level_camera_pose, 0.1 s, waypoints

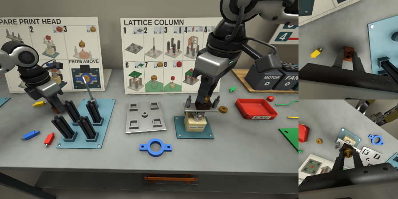R 150 235 264, 0 100 0, -75 0 -67, 26. L -350 365 343, 0 100 0, 87 0 -49, 26. Base. Head 7 43. Camera 385, 0 69 73, 100 0 0
R537559316500600500425500433026 L413591336500600500587500451026 B500500500 E500500

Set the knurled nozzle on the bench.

R538558316500600500448500415000 L413591336500600500587500450000 E498499
